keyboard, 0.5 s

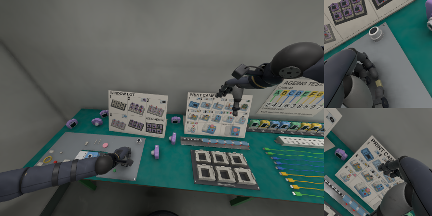R 262 271 347, 0 100 0, -11 0 99, 96, tips 15 -12 123, 21 106 124, 4 106 125, -13 107 122, -28 104 102. L -198 657 292, 12 99 0, -5 1 -100, 9, tips 17 -30 106, 18 -64 108, 6 -43 75, -10 -40 66, -22 -39 60. Base. Camera 657, 0 65 76, 100 0 0

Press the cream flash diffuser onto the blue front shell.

L> x8 thumb 0 -5 0 index 1 8 0
